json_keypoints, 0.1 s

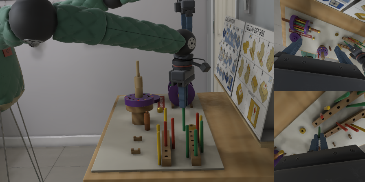R 834 -385 137, 0 0 -100, -47 -88 0, 8. L 895 -109 352, 0 0 -100, 0 -100 0, 110. Camera 646 -1591 509, 2 97 -26, 100 -4 -5
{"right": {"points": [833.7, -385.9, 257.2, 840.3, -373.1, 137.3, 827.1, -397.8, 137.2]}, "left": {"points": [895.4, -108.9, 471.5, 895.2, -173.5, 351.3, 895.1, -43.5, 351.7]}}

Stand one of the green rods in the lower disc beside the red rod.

{"right": {"points": [825.2, -372.6, 305.3, 830.0, -363.4, 185.3, 820.6, -381.3, 185.3]}, "left": {"points": [895.1, -109.0, 471.9, 894.9, -173.5, 351.6, 894.8, -43.5, 352.2]}}
